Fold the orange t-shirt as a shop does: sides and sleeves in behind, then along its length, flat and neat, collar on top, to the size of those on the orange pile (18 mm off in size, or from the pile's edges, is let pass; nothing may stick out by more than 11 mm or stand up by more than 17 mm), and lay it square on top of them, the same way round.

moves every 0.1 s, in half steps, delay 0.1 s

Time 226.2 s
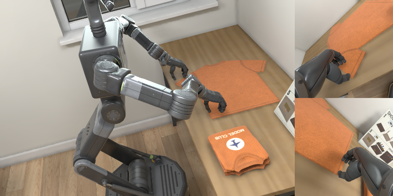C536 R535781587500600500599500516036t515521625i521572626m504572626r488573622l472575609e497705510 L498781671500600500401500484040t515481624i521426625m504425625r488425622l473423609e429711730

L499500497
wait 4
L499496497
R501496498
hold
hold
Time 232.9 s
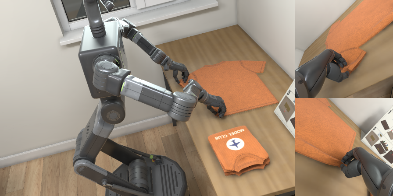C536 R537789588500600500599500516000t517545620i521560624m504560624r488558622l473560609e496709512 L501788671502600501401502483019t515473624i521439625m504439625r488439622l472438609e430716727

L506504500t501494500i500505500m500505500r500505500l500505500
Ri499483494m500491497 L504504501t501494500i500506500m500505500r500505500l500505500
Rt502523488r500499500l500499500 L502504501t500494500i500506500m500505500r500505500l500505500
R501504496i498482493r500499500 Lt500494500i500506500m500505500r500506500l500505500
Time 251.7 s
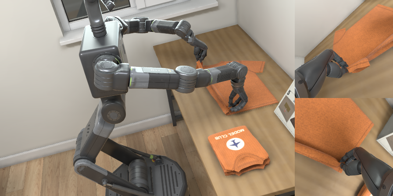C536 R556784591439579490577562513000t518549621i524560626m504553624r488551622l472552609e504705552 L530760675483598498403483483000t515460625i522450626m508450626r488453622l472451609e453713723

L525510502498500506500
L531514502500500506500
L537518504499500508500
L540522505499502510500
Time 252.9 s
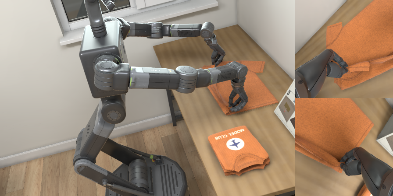C536 R556784591439579490577562513000t518549621i524560626m504553624r488551622l472552609e504705552 L552775679460592494410460485000t515460624i522450626m508450626r488453622l472451609e474718705

L528530503499500510500
L525526502499500508500
L518522502501500504500
L515518501501500503500
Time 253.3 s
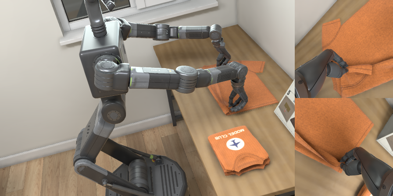C536 R556784591439579490577562513000t518549621i524560626m504553624r488551622l472552609e504705552 L558782680453588492413453486000t515460624i522450626m508450626r488453622l472451609e482717695

hold
L503500499500500500500
hold
hold
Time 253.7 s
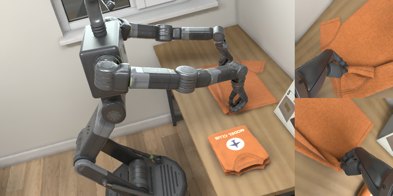C536 R556784591439579490577562513000t518549621i524560626m504553624r488551622l472552609e504705552 L560784681452587492414451486000t515460624i522450626m508450626r488453622l472451609e485716691

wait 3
L496498499
hold
L496496499
hold
hold
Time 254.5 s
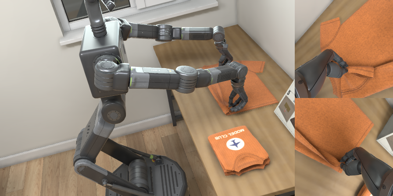C536 R556784591439579490577562513000t518549621i524560626m504553624r488551622l472552609e504705552 L560784681452587492414451486000t515460624i522450626m508450626r488453622l472451609e485716691

hold
L499498497
R499498497 L503498499
R501498498 L507496498
R502498501 L509494499
R502498501 L509496499
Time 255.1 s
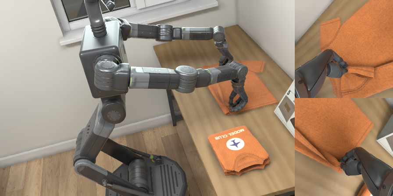C536 R556784591439579489577562513000t518549621i524560626m504553624r488551622l472552609e504705552 L561784681452587492414451486000t515460624i522450626m508450626r488453622l472451609e486716690

R501500498 L509496499
L506496500
R499498497 L504496499
R499498497501502498500
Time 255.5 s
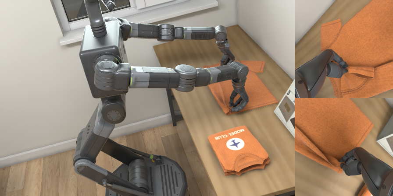C536 R557784591439579490577562513000t518549621i524560626m504553624r488551622l472552609e503705555 L563784681452587492414451486000t515460624i522450626m508450626r488453622l472451609e488715687

R498498499
hold
hold
hold
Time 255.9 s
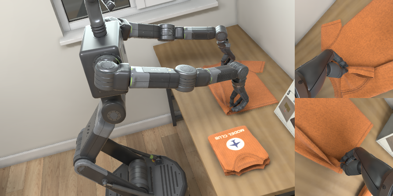C536 R557784592439579490578561513000t518549621i524560626m504553624r488551622l472552609e503705554 L563784681452587492414451486000t515460624i522450626m508450626r488453622l472451609e488714686

R499496497502500494500 L500496500501498496500
R501496498502498488500t500518490i496482492m501496497r499503500l500503500 L501496498503498492500t504470485i497517492m497508495r499496500l499497501
R501494496503500486500t498498499i497496497m501506500r499511501l499510501 L501496498503500491500t502492495i499498499m497495498r499487501l498489501
R501496498503500486500t497479503i498508499m500513501r500516501l500518500 L501496498501500490500t501513500i499485501m498484500r499476502l499477501
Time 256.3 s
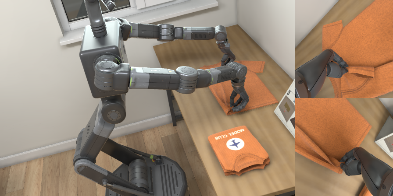C536 R558784592444582490581557514000t518549621i524560626m504554624r487552622l472554609e504705550 L564784681455589492412454485000t514460624i522450626m505449626r487451622l472449610e487715687

R501496498503500486500t497473504i498511499m500514501r501517500 L502496501501500490500t501519501i500481501m499480500r500484500l501482500
R501496498503500484500t498474503i498512500m500514501 L503496499501500490500t501521501i499482499m499485500r501493498
R503496499503500484500t499489501i499506500m500507501l501506500 L503498499503500492500t500510501i499491499r501495498l502495499
R503496499503500484500i500501500 L503496499501500492500t500502500
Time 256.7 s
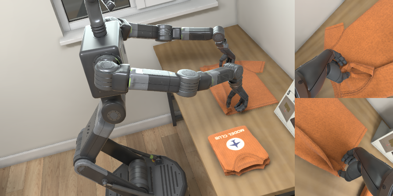C536 R559784592452587492586549515034t515522624i521571625m504571625r488571622l472571609e504704543 L565784681461592494410460485033t515478624i521430626m504429625r487433622l472429610e485717691

R503496499503500486500t500501500 L503496499501500490500
R503496499503500486500 L502496501501500490500
R502496501503500486500t500501500 L503496499501500490500e494498511
R501496498503500486500 L503496499501500492500
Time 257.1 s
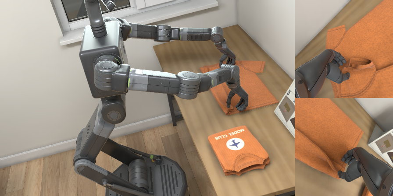C536 R560784592461592494591540516035t515522624i521571625m504572626r488572622l473574609e505703538 L566784681467594495407466484034t515478625i521428625m504428625r487428621l473426610e483718693

R499498497501500490500 L501496498502500494500
hold
hold
hold
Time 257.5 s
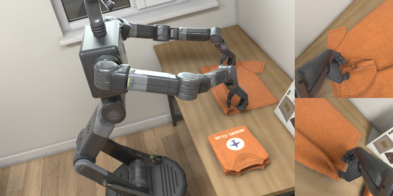C536 R560784592466594494593534516034t515522624i521571625m504572626r488572622l473574609e504702535 L566784681470595495406469484034t515478624i521428625m504428625r487428621l473426610e482717694

hold
R493498496500500494500 L496498499500500494500
R487498494503500486500 L492498499502500488500
R484498492504500482500 L487500500502500482500
R482498492503500480500 L486500497503500480500
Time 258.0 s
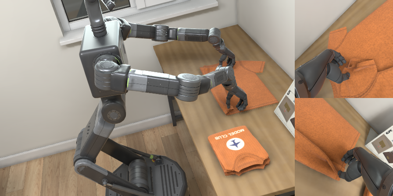C536 R559784591472596495594529516034t515522624i521571625m504572626r488572622l473574609e504701532 L566784682475597496405474484034t515478624i521428625m504428625r487428621l473426610e480718697

R484500492503500478500 L490500499503500478500
R486500493504500476500 L492500499503500480500
R490502492505500480500 L494502500502500482500
R493502496504500482500 L499500497501500484500
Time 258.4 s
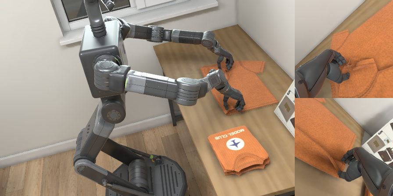C536 R557784590487599498598513517034t515522624i521571625m504572626r488572622l473574609e503701525 L565785682489599498402488483034t515478624i521428625m504428625r487428621l473426610e473721702

R503502497503500486500e498502493 L506500500503500486500
R513500500502500488500 L517498500501500490500
R525498502501500490500 L528500503501500492500
R531500502501500490500 L539498505500500494500
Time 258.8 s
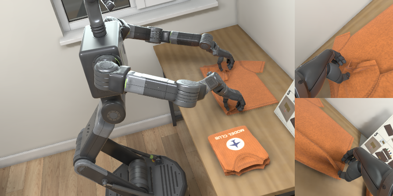C536 R559785590496600499599504517034t515522624i521571625m504572626r488572622l473574609e502702523 L567785682497600499401497483034t515478624i521428625m504428625r487428621l473426610e470723704

R535500503 L540498505501500496500
R535498503 L541496504
R535498503 L540494505501500498500
R535496503 L540496505
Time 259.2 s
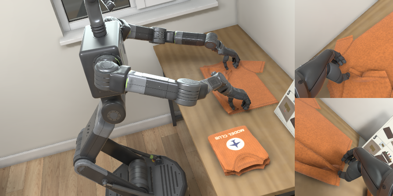C536 R566785591499600500599501517034t515522624i521571625m504572626r488572622l473574609e503703526 L576786684499600500401499483034t515478624i521428625m504428625r487428621l473426610e476722698

R535496503 L539494505
R533494503 L535494503
R528492503 L528490503
R524488504 L525484502
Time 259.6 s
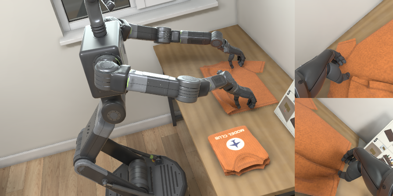C536 R573785592499600500599501517034t515522624i521571625m504572626r488572622l473574609e504703531 L584785685499600499401499483034t515478624i521428625m504428625r487428621l473426610e483720691

R520476503 L520474503
R516466501 L515466501
R513460500 L510460501
R511462499 L508460501
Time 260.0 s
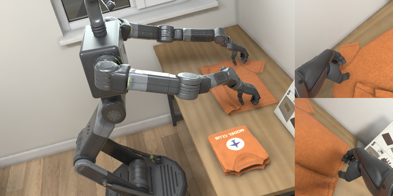C536 R578781593500600500599500517034t515522624i521571625m504572626r488572622l473574609e505701534 L588781686500600499401500483034t515478624i521428625m504428625r487428621l473426610e487716687

R507464498 L506464500
R504470499 L504468499
R503480499 L501480498
hold
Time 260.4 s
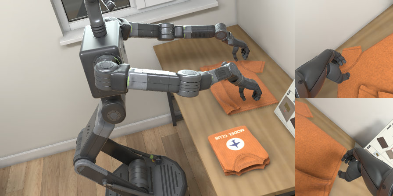C536 R580774593500600500599500517034t515522624i521571625m504572626r488572622l473574609e505698534 L590774686500600500401500483034t515478624i521428625m504428625r487428621l473426610e488714688

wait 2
R497498501
R494498504506502502500
R491500514513506505500
R488502523523510508500e499506502
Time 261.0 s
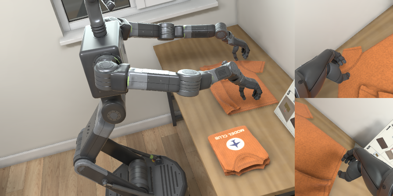C536 R580774594499600501599501516034t515522624i521571625m504572626r488572622l473574609e506698534 L590774686500600500401500483034t515478624i521428625m504428625r487428621l473426610e488713688

R483502537532514511500e499506504
R480498546541520516500e499508504
R478496558550526521500e496512505
R478490564557532524500e496516505
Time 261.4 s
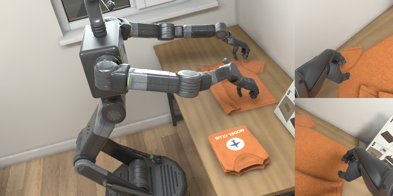C536 R577775601492597521600506508034t515522624i521571625m504572626r488572622l473574609e505699534 L590774686500600500401500483034t515478624i521428625m504428625r487428621l473426610e488713688

R480482569566538529500e496518505
R484472571573542533500e495518502
R491460571579548540500e493522502
R499450565584554544500e493524502
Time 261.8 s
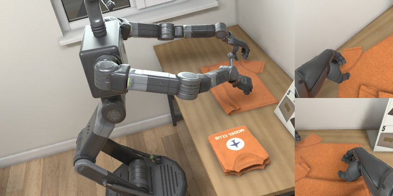C536 R573771617485576563596527490034t515522624i521571625m504572626r488572622l473574609e505702534 L590774686500600500401500483034t515478624i521428625m504428625r487428621l473426610e488713688

R511442554591560550500e492524504
R524436540595566556500e492524504
R537436521598570561500e490528503
R547440499601572564500e490530503
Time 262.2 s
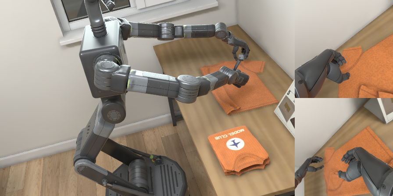C536 R576758630502522597573566483034t515522624i521571625m504572626r488572622l473574609e503706535 L590774686500600500401500483034t515478624i521428625m504428625r487428621l473426610e488713688

R555452476602574567500
R560466455603578569500
R559488433604580572500
R554510415604582572500
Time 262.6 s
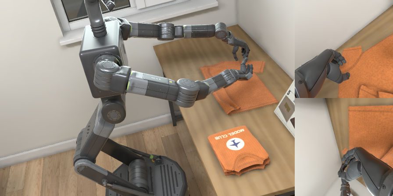C536 R589747626554470578531594515034t515522624i521571625m504572626r488572622l473574609e501711535 L590774686500600500401500483034t515478624i520428625m504428625r487428621l473426610e488713688

R544536401604584572500e484534503
R529558396603584571500e486530504
R512574398599586568500e487526506
R496578406598588565500e489522509
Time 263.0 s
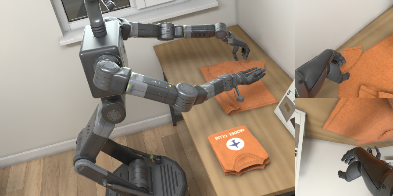C536 R601753606597477510510574567034t515522624i521571625m504572626r488572622l473574609e499717535 L590774686500600500401500483034t515478624i521428625m504428625r487428621l473426610e488713688

R489562427599586562500e496510511
R489530452602584554500e505494516
R489504477600582547500e511484518
R485490495596578541500e512480519
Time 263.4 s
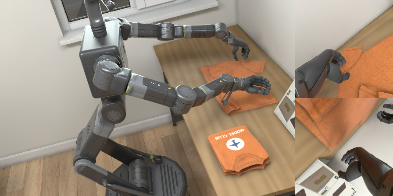C536 R600768588584533456537526589034t515522624i521571625m504572626r488572622l473574609e498719537 L590774686500600500401500483034t515478624i521428625m504428625r487428621l473426610e488713688

R480488508586570538500e511480517
R476484519578564537500e511480518
R473484524571560535500e511482517 L496496499
R471482528562556534500e509482516
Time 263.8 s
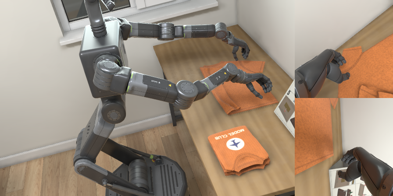C536 R595768589544580458575493566034t515522624i521571625m504572626r488572622l473574609e500715540 L590774686500600500401500483034t515478624i521428625m504428625r487428621l473426610e488713688

R471482528555548531500e508484513
R476482528548540527500e506486513
R479482524536532523500e504488512
R480486521529526520500e505490510
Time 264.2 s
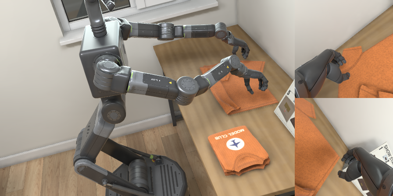C536 R588766596513598484594493533034t515522624i521571625m504572626r488572622l473574609e501712542 L590774686500600500401500483034t515478624i521428625m504428625r487428621l473426610e488713688

R484488516522520516500
R489490507514514509500
R493492502507506504500
R496496499
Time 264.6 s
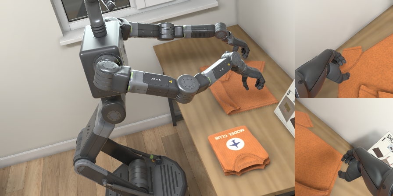C536 R585764601501600499598500517034t515522624i521571625m504572626r488572622l473574609e502711543 L590774686500600500401500483034t515478624i521428625m504428625r487428621l473426610e488714688

R499498497500500500500
R498498499
hold
hold
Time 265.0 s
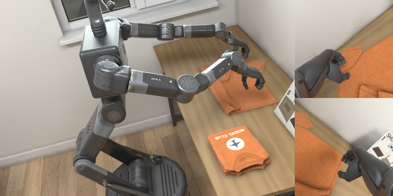C536 R585764601500600500599500516034t515522624i521571625m504572626r488572622l473574609e502711543 L590774686500600500401500483034t515478624i521428625m504428625r487428621l473426610e488714688

R495498496 L497496497
R494498494 L496496494 B502501501
R491498489 L492496491 B503502501
R491498489 L491498489 B504502502
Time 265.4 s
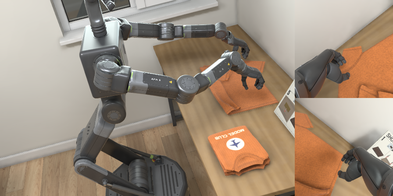C536 R584764601500600500599500517034t515522624i521571625m504572626r488572622l473574609e502711542 L590774686500600500401500483034t515478624i521428625m504428625r487428621l473426610e488714688

R487498487500502500500 L488498485500502500500 B506503502
R484496486 L487498483e494500511 B507503503
R481498481 L486498480 B508504503
R480498478500502500500 L484496480 B508504504
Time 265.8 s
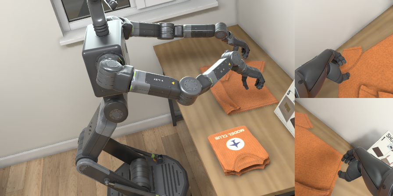C536 R585764601500600500599500517034t515522624i521571625m504572626r488572622l473574609e504712540 L590774686500600500401500483034t515478624i521428625m504428625r487428621l473426610e488715692

R476498477 L483496477500502500500 B509505504
R475498476500502500500 L482496474 B510505505
R473498473 L480498474500502500500 B512506505
R472498471500502500500 L479500471500504500500 B512506505
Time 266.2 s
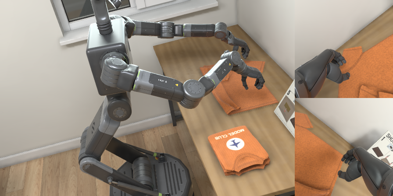C536 R585764601500600500599500517034t515522624i521571625m504572626r488572622l473574609e507714537 L590774686500600500402500483034t515478624i520428625m504428625r487428621l473426610e489716698

R471498470 L480498469 B513507505
R469498469499504502500e489502462 L476496467 B513507506
R468498466e490500460 L473496469500502500500 B514507507
R468498466502502501500 L474498467500504500500 B514507507
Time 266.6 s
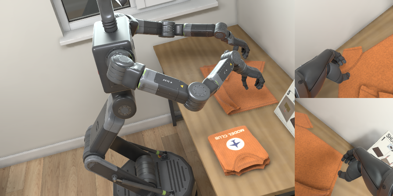C536 R585764601500600500599500516034t515522624i521571625m504572626r488572622l473574609e512716534 L590774686500600500402500483034t515478624i521428625m504428625r487428621l473426610e490718704

R468498466502502501500 L475498465 B515507506
R466496465500504500500 L474498464500504500500 B515508506
R466498467 L475498466 B515508506
R466498467500502500500 L475498466500502500500 B515508506
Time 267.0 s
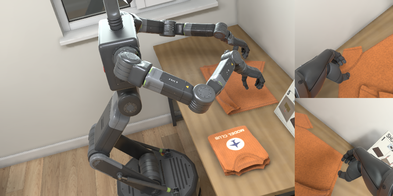C536 R585764601500600500599500516034t515522624i521571625m504572626r488572622l473574609e516717530 L590774686500600500401500483034t515478624i520428625m504428625r487428621l473426610e491720710

R466498467500502500500 L475498466500502500500 B515507507
R466500466499504502500 L475498466500504500500 B514507507
R468498467 L475496468 B514507506
R468498469500502500500 L475496467499504502500 B514507506
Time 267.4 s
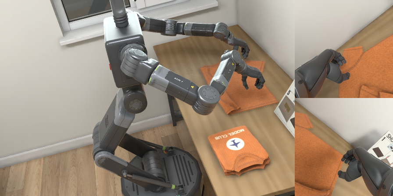C536 R585764601500600500599500517034t515522624i521571625m504572626r488572622l473574609e520718528 L590774686501600500401501483034t515478624i521428625m504428625r487428621l473426610e493722716

R470498469500502500500 L479498469 B513507506
R472498470500502500500 L479498469500502500500 B513507505
R473498473500502500500 L478498470500502500500 B512506505
R474498475500502500500 L480498476500502500500 B511505505
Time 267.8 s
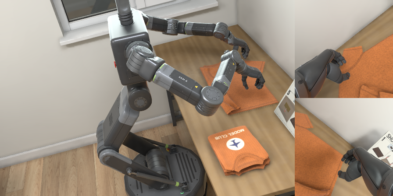C536 R585764601500600500599500517034t515522624i521571625m504572626r488572622l473574609e524718526 L590774686500600500401500483034t515478624i521428625m504428625r487428621l473426610e496724721

R474498475500502500500 L480498476500502500500 B510505505
R477498478e489492477 L482498476500502500500 B509505504
R480498482500502500500 L485498480 B509505504
R483496485 L488496483500502500500 B508504503
